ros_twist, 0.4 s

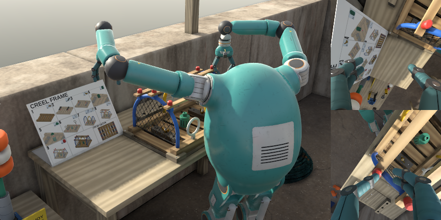R 399 -64 281, -1 -2 -100, 32 95 -2, 29, tips 0 -23 146, 12 23 146, -12 23 147. L 341 548 333, 0 1 -100, -63 -78 -1, 99, tips 0 59 146, 12 -58 147, -12 -58 147. Base. Camera -1252 739 955, 86 -25 -44, -28 -96 0

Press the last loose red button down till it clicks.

right_twist: {linear: {x: 0.000, y: -0.001, z: 0.008}, angular: {x: 0.00, y: 0.00, z: 0.00}}
right_gripper: {position: 0.033}
right_thumb: {thumb_x: 0.000, thumb_y: -0.003, thumb_z: 0.001}
right_index: {index_x: 0.000, index_y: 0.000, index_z: 0.000}
right_middle: {middle_x: 0.000, middle_y: 0.000, middle_z: 0.000}
left_twist: {linear: {x: 0.000, y: 0.000, z: 0.000}, angular: {x: 0.00, y: 0.00, z: 0.00}}
left_gripper: {position: 0.100}
left_thumb: {thumb_x: 0.000, thumb_y: 0.000, thumb_z: 0.000}
left_index: {index_x: 0.000, index_y: 0.000, index_z: 0.000}
left_middle: {middle_x: 0.000, middle_y: 0.000, middle_z: 0.000}
cmd_vel: {linear: {x: 0.000, y: 0.000}, angular: {z: 0.000}}
